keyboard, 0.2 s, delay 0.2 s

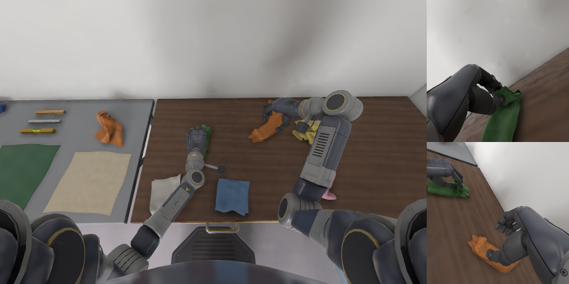R 218 508 409, -10 99 12, -64 -15 75, 45, tips 15 17 125, 21 77 125, 4 77 125, -12 77 122, -28 79 110. L -48 631 447, 3 62 78, -3 78 -62, 1, tips 18 -42 123, 23 -59 127, 4 -57 127, -13 -47 121, -27 -50 109. Base. Head 0 57. Camera 1471, 0 84 54, 100 0 0

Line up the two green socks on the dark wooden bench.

R> x1 L> s4 x1
